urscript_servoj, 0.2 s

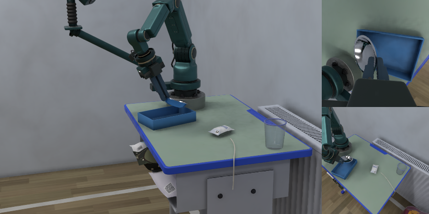R joints 41 26 98 14 78 -62, 166 -124 93, -12 41 -91, 25 -87 -42, 5. Camera 1719 -511 532, -93 22 -29, 24 97 -3
servoj([0.7119, 0.4546, 1.7051, 0.2388, 1.3626, -1.0888])
rq_move(238)

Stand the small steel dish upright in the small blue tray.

servoj([0.7121, 0.4879, 1.7340, 0.2425, 1.3023, -1.1044])
rq_move(237)
